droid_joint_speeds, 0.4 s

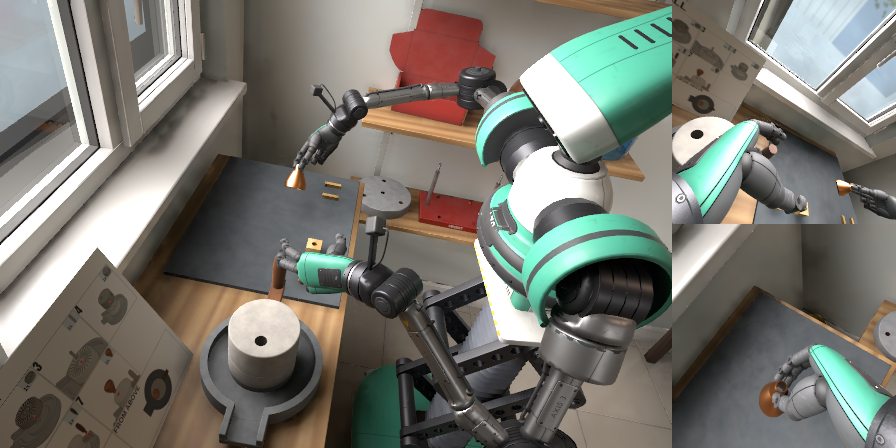R joints 22 85 -30 107 73 -53 119, 502 -387 137, 42 63 -65, 23 -77 -59, 13, tips 15 32 124, 24 59 126, 6 60 125, -10 42 56, -22 42 51. L joints 9 29 -10 137 44 -62 82, 444 54 267, 15 -93 -35, -95 -23 19, 86, tips 15 4 124, 23 -97 126, 6 -97 125, -10 -40 66, -21 -39 59. Torso joints 289. Base. Camera 454 682 849, -6 -76 -64, -99 -5 14

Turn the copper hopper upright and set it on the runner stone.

[-0.20, 0.07, -0.02, 0.09, 1.09, 0.59, -0.37, 0.99, 0.000, 0.000, 0.000, 0.000, 0.000, 0.000, 0.000, 0.000, 0.000, 0.000, 0.000, 0.000, 0.000, 0.000, 0.000, -0.48, -0.44, -0.26, 0.06, -0.39, 0.49, 0.25, 0.11, 0.000, 0.000, 0.000, 0.000, 0.000, 0.000, 0.000, 0.000, 0.000, 0.000, 0.000, 0.000, 0.000, 0.000, 0.000, -0.001, 0.000, 0.000, 0.000]
